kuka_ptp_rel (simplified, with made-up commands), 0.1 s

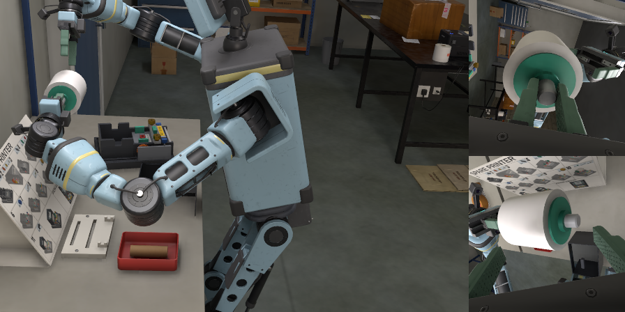R joints 119 23 -71 67 114 -95 51, 540 -77 457, -2 50 -86, 2 -86 -50, 110. L joints 69 33 -42 84 141 -58 20, 537 72 371, -1 -99 11, 0 11 99, 22. Torso joints 488. Base. Camera 173 1577 959, -8 -90 -44, -100 6 7

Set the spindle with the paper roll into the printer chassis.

R: PTP_REL {A1 2.01, A2 -5.14, A3 -2.18, A4 -4.49, A5 -2.02, A6 -3.20, A7 -0.02}
L: PTP_REL {A1 0.06, A2 -0.03, A3 -0.02, A4 -0.05, A5 -0.01, A6 -0.01, A7 0.01}
L: GRIP(0.0)
